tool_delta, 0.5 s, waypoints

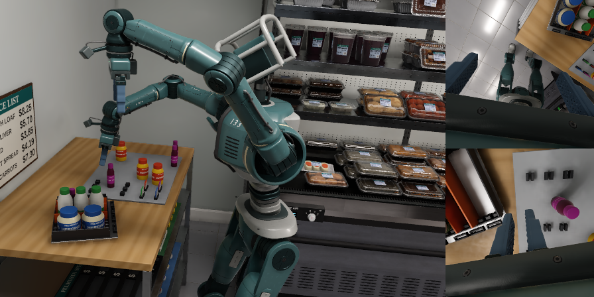R -412 693 1634, -19 98 -2, -12 0 99, 17. L -254 330 1191, 0 100 0, -28 0 96, 110. Base. Camera 850, 3 35 94, 100 -7 0

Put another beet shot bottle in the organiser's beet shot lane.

R488534501501500494524 L500500500 B500500500
